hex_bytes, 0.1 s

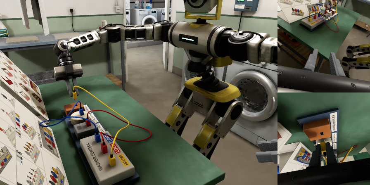R -279 363 798, 28 81 -51, 87 1 50, 13. L 270 302 354, -72 49 48, 56 0 83, 32. Base. Camera 461, 0 41 91, 100 1 0

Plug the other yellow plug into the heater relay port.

81880483E800800800FFF800800800800800800B5D800800800
